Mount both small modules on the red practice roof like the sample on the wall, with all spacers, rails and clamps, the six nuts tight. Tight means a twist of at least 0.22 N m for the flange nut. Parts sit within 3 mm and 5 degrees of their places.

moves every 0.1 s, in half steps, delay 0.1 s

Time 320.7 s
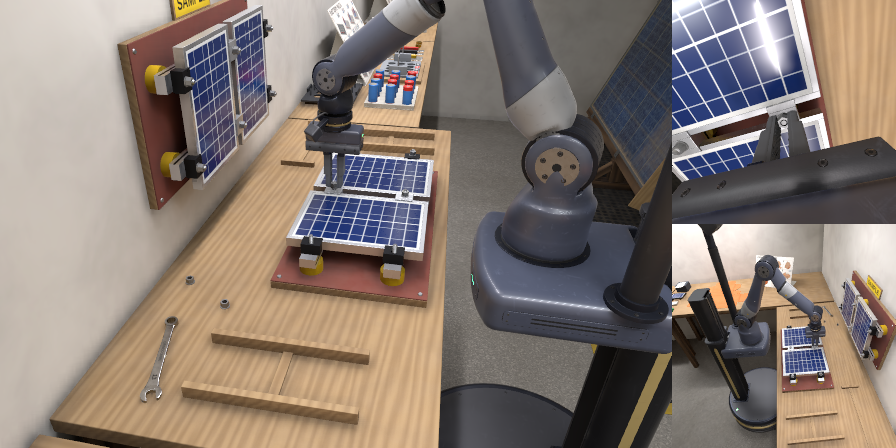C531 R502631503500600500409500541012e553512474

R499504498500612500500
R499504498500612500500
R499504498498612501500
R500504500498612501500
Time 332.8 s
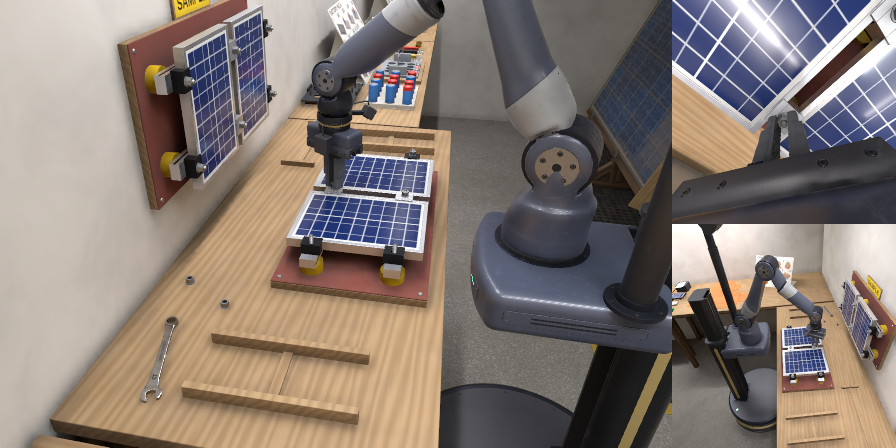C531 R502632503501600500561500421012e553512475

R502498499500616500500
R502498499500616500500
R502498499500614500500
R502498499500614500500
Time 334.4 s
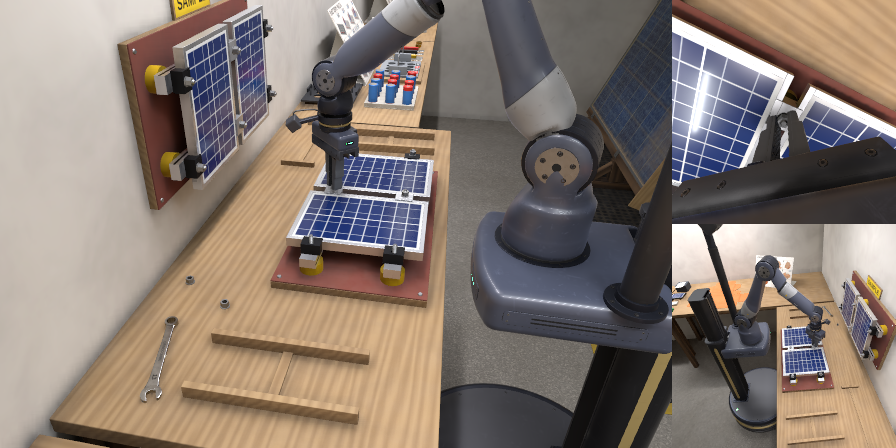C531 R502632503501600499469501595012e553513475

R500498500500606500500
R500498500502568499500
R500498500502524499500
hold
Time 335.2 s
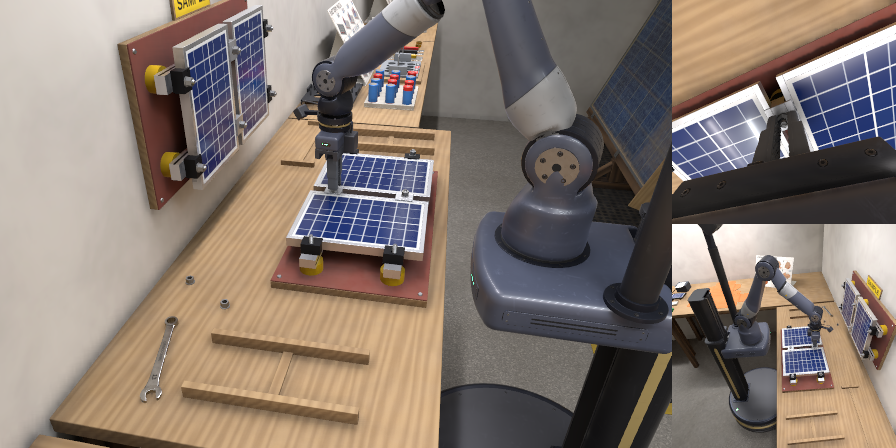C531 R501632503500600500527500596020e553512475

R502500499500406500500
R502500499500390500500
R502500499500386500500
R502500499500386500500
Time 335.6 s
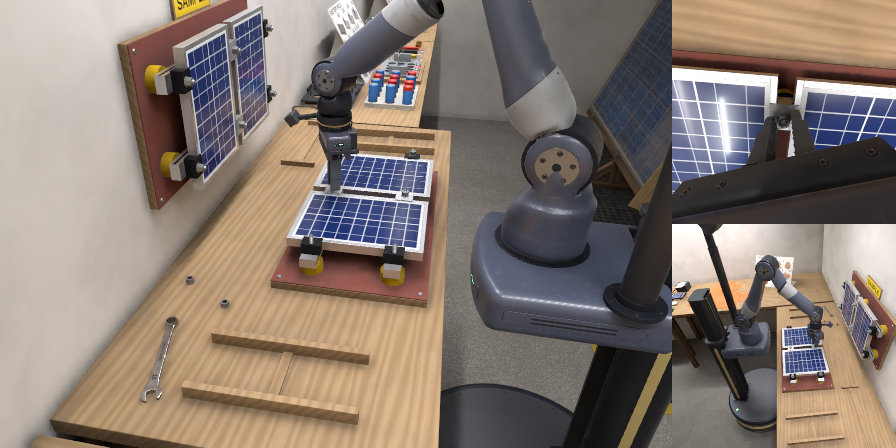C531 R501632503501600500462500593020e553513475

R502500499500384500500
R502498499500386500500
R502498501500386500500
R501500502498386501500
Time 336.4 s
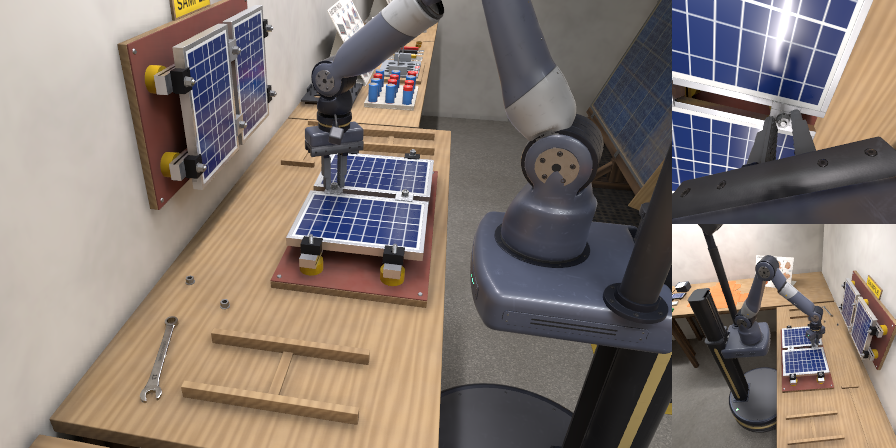C531 R502632503500600500415500448020e553512475

R500500500500384500500
R500498500500384500500
R502498501500384500500
R502500499500386500500
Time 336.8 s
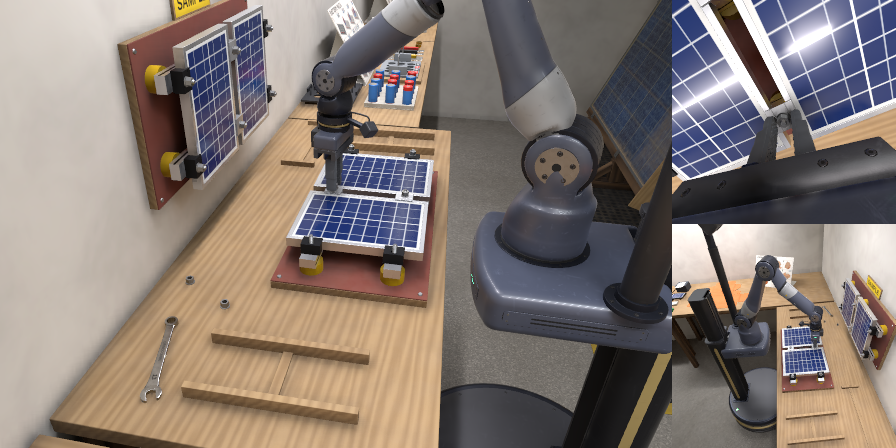C531 R501632503500600499485499401020e553513475

R502500499500384500500
R502498499501384502500
R502498499501386502500
R500500500500388500500
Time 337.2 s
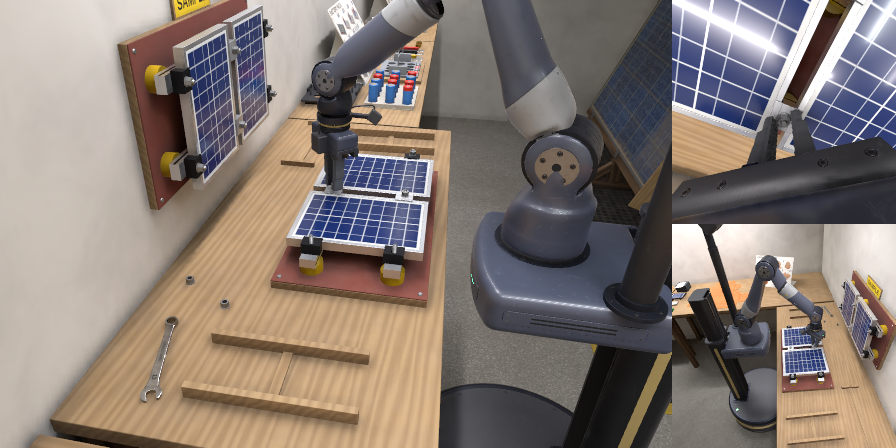C531 R502632503500600499566499425020e553512475

R500500500500384500500
R502498501501384502500
R502498501501392502500
R500500500500436500500
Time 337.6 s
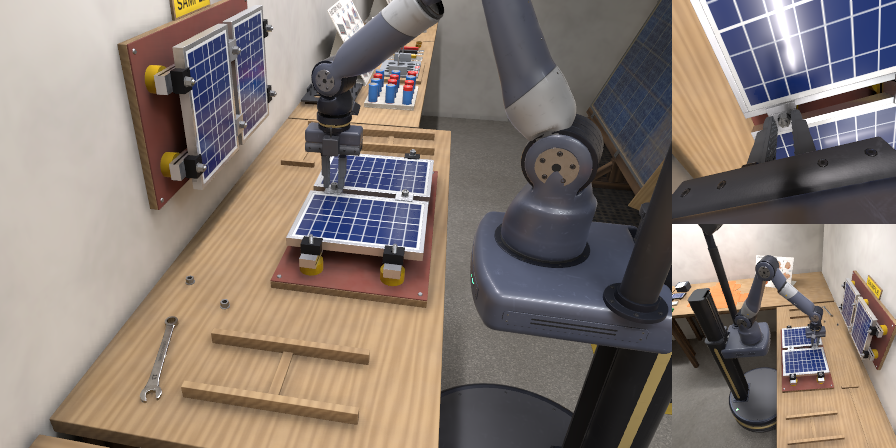C531 R502632503500600499600500502020e553512475

R500500500500476500500
hold
hold
R502498499500504500480
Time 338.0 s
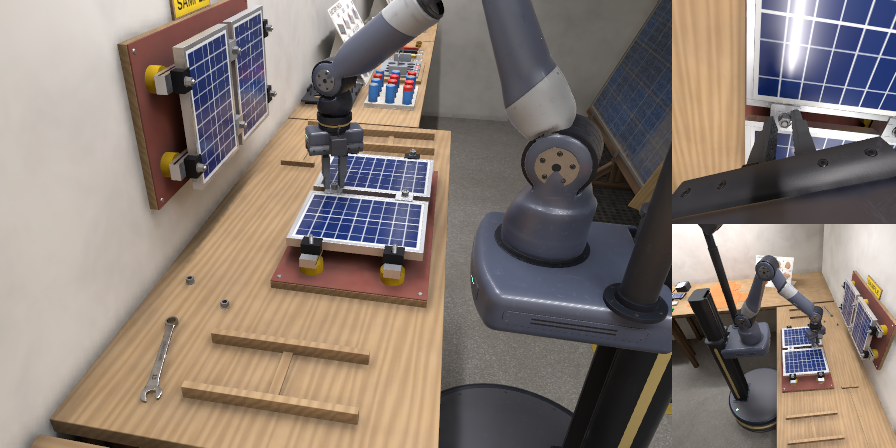C531 R501632503500600499598500522020e553513475

R502498499500514500500
R502500499500552500500
R500500500500592500500
R500500500500610500500
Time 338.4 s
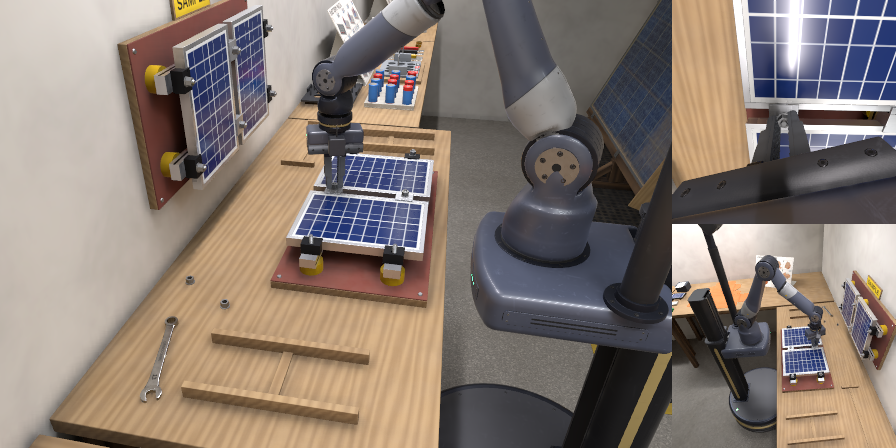C531 R502632503500600499600500494012e553512475

R500500500500616500500
R500500500500614500500
R500500500500614500500
R500500500500616500500
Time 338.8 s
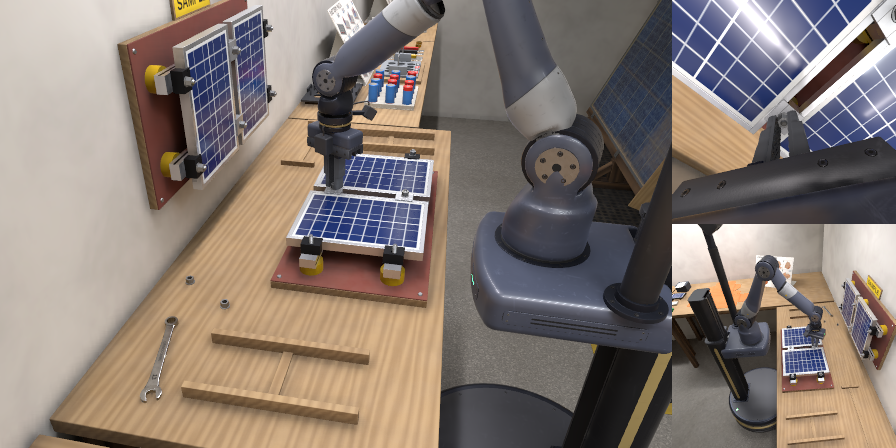C531 R502632503500600500560500420012e553512475

R500500500500614500500
R500500500500614500500
R500500500500616500500
R500500500500616500500
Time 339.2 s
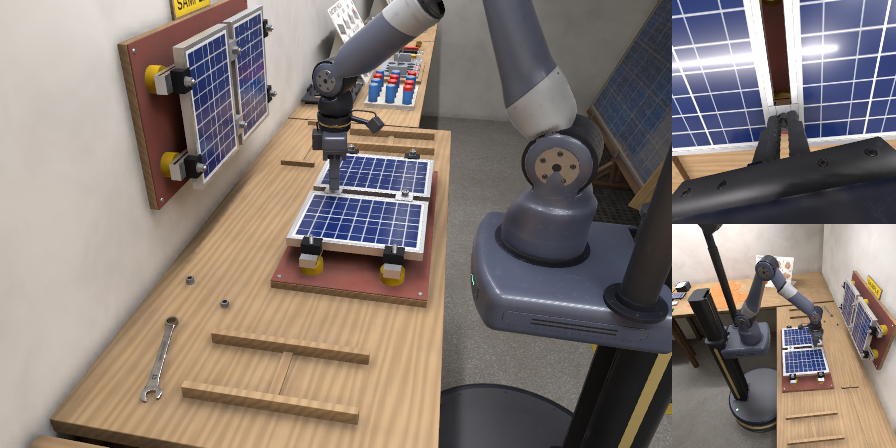C531 R502632503500600500478500403012e553512475

R500500500500614500500
R500500500500616500500
R500500500500616500500
R500500500500614500500
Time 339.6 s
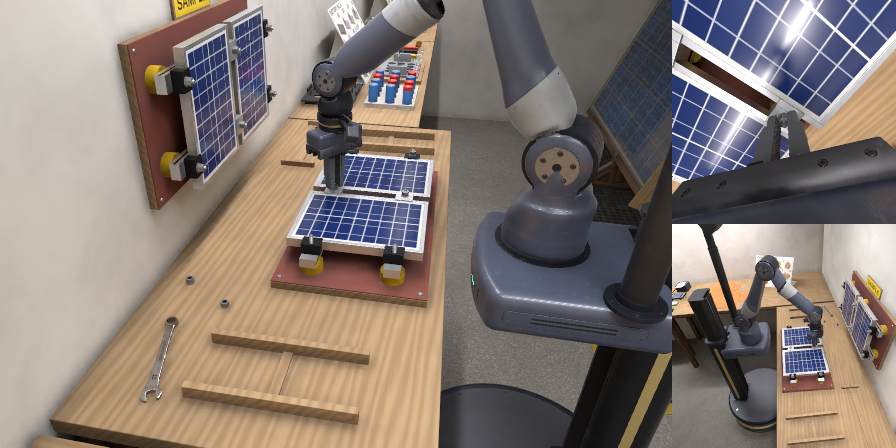C531 R502632503500600500411500454012e553513475

R500500500500616500500
R500500500500614500500
R500500500500616500500
R500500500500616500500
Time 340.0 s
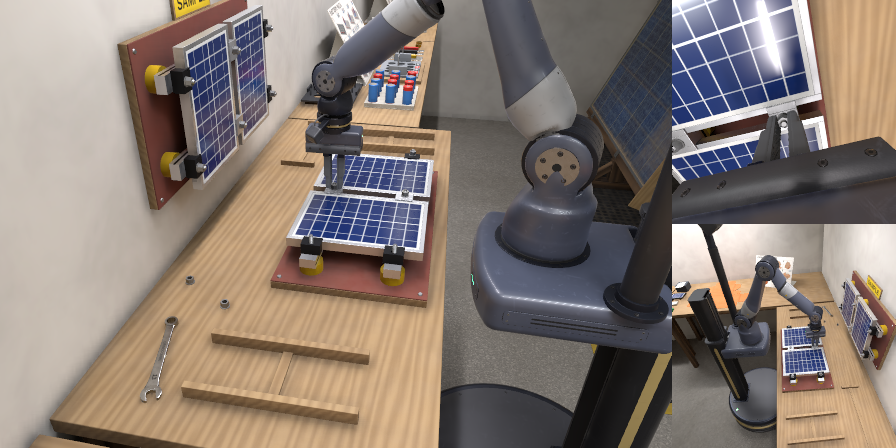C531 R502632503501600500408501538012e553513475

R500500500500614500500
R500500500500616500500
R500500500500616500500
R500500500500616500500
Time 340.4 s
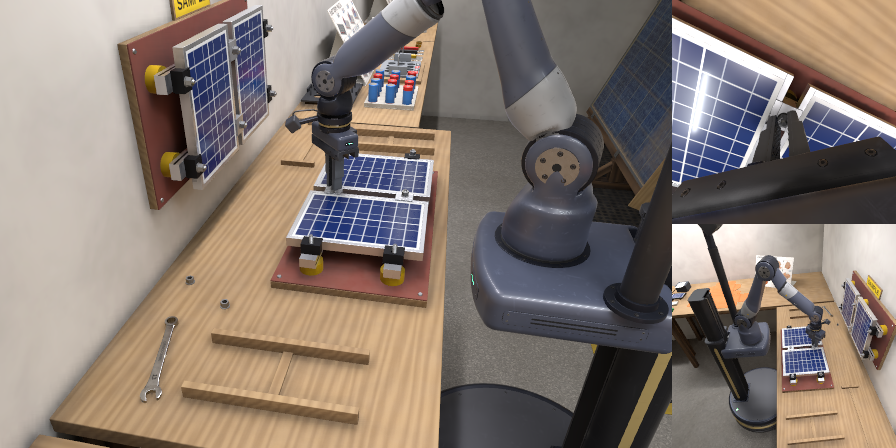C531 R502632503501600500469501595012e553513475

R500500500500608500500
R500500500500568500500
R500500500500526500500
hold
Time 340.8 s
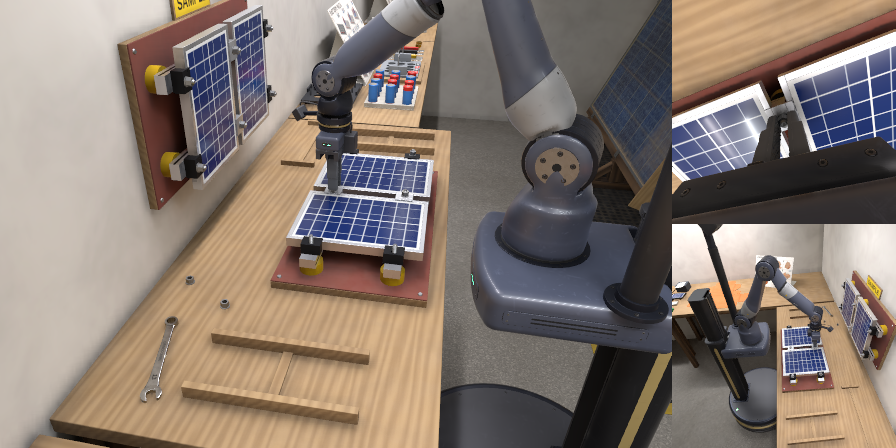C531 R502632503501600500531500595012e553513475

hold
R500500500501496502510
R500500500501486502508
R502500499500450500500
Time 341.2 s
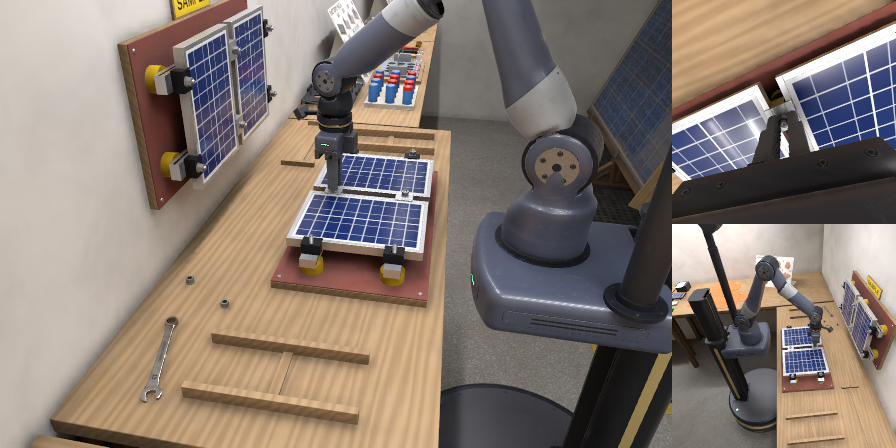C531 R501632503500600500530500595020e553513475

R502498499500412500500
R502498499500394500500
R502500499500390500500
R500500500500390500500
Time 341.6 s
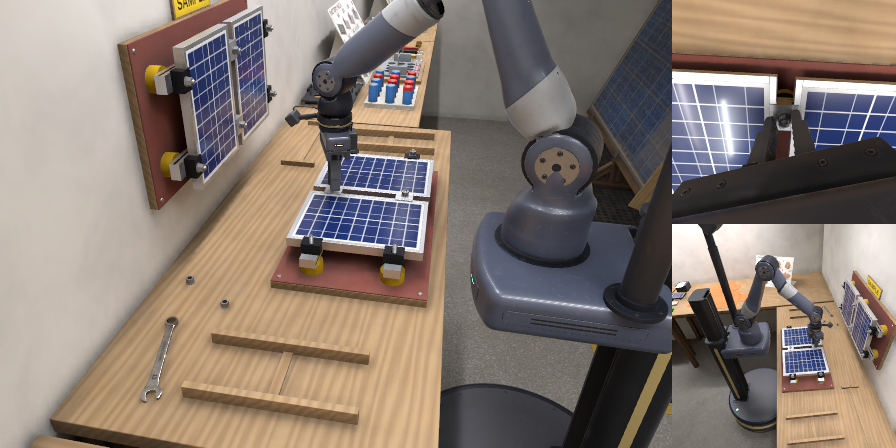C531 R502632503500600500466501594020e553513475

R500498500500388500500
R502498501500388500500
R502500501500390500500
R502500499500390500500
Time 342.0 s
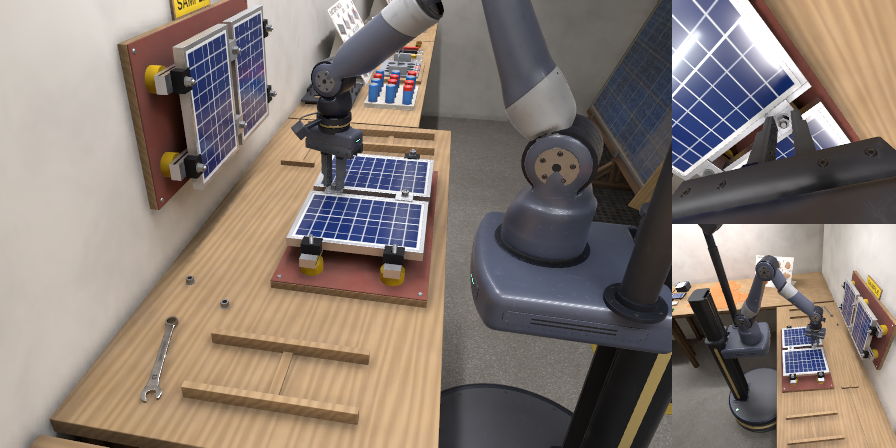C531 R502632503501600500407501537020e553513475

R502500499500392500500
R502498499500390500500
R500498500498390501500
R500498500498390501500
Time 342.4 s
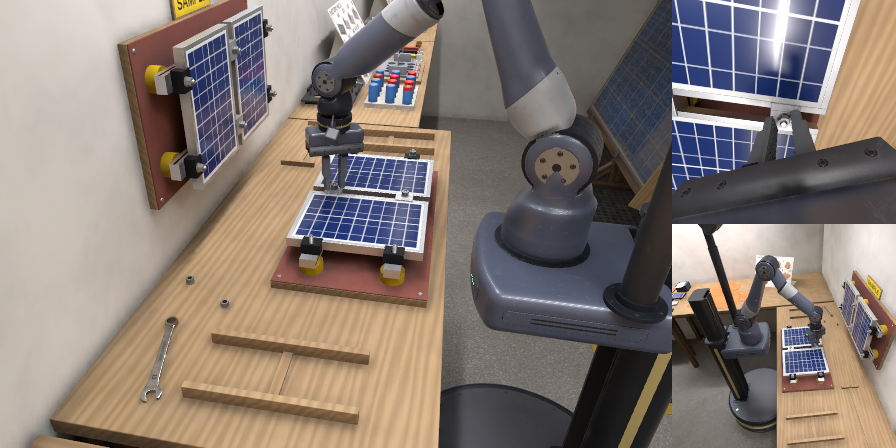C531 R502632503501600500410501456020e553513475

R502500501501390502500
R502500499501390502500
R502500499500388500500
R500498500500388500500
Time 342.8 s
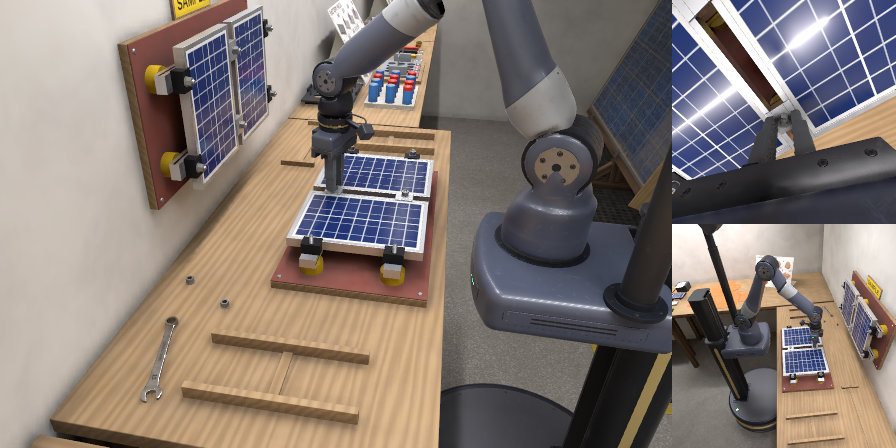C531 R502632503500600499471499404020e553513475

R500498500500390500500
R502500499500392500500
R502500499500398500500
R502500499501436502500
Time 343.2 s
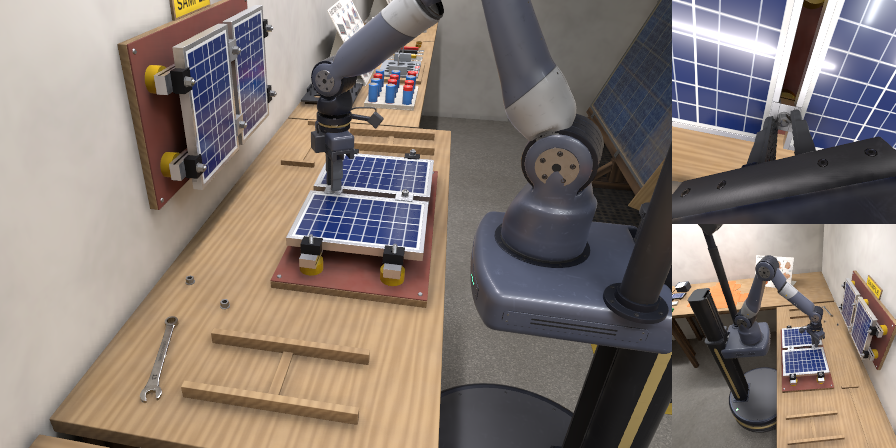C531 R501632503501600499551499414020e553513475

R502498499501478502500
R502498501
hold
R500500500500500500480
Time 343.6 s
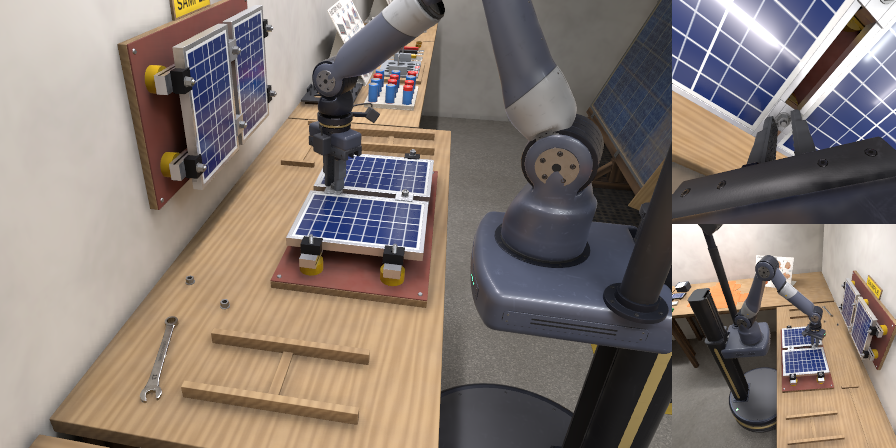C531 R502632503500600499567500425020e553513475

R500500500500502500500
R502498499500512500500
R500498500500550500500
R500498500500590500500
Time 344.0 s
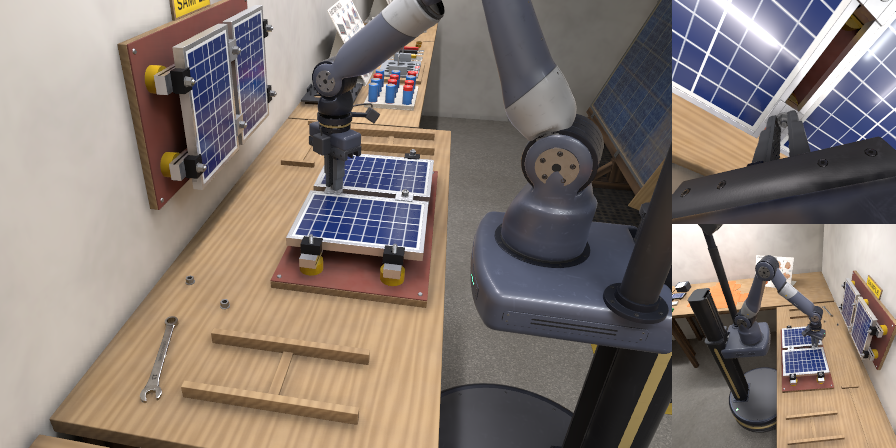C531 R502632503500600499553499415012e553513475

R502498499500606500500
R502498499500612500500
R502498499500610500500
R502498499499612498500
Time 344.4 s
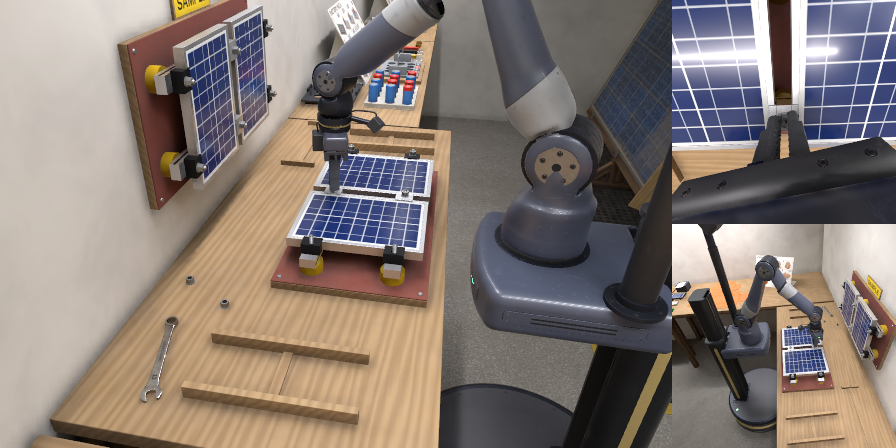C531 R502632503500600500484500401012e553513475

R502498499499612498500
R502498499500612500500
R502498499500610500500
R502498499500612500500
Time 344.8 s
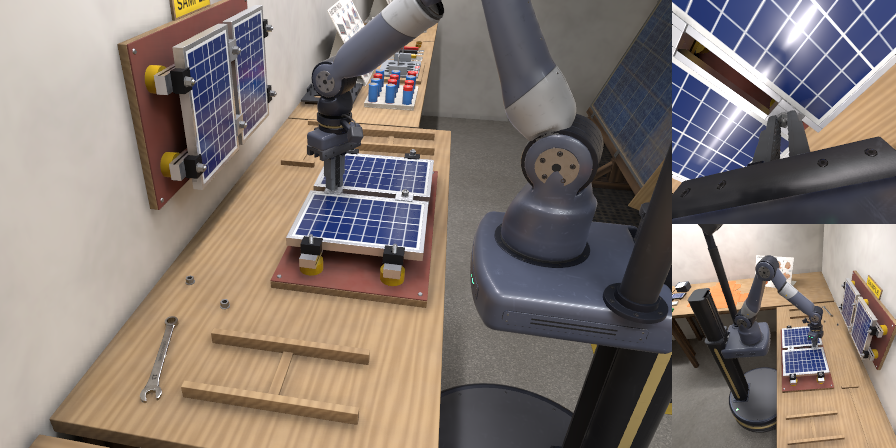C531 R502632503501600500415500447012e553513475

R502498499500610500500
R500498500500612500500
R500498500500612500500
R500498500500610500500
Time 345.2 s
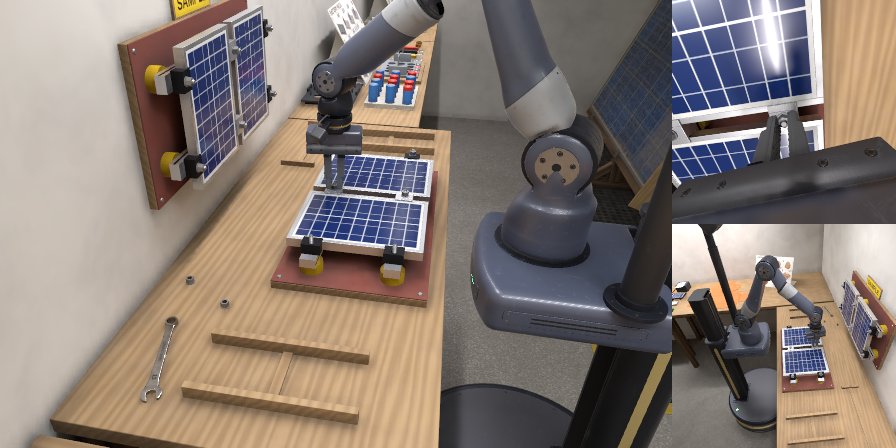C531 R502632503501600500404501526012e553513475

R500498500500612500500
R500498500500608500500
R500498500500598500500
R500498500500582500500
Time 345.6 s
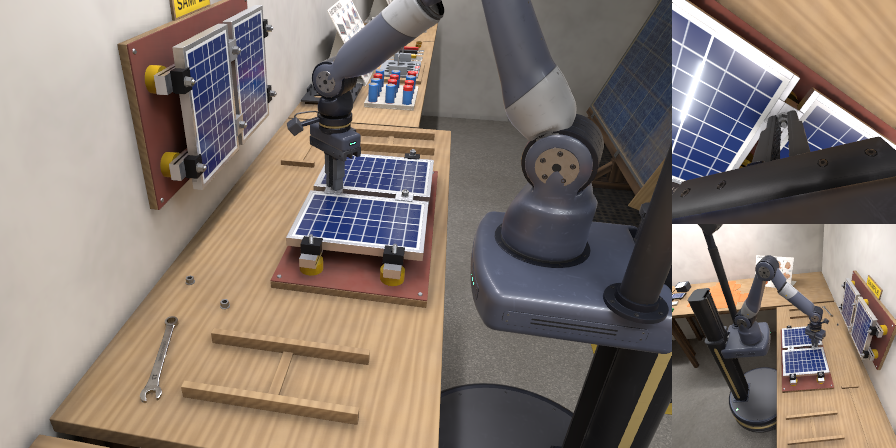C531 R502632503501600500454501589012e553513475

R500498500500564500500
R500498500500546500500
R500498500500526500500
R502500499500494500500
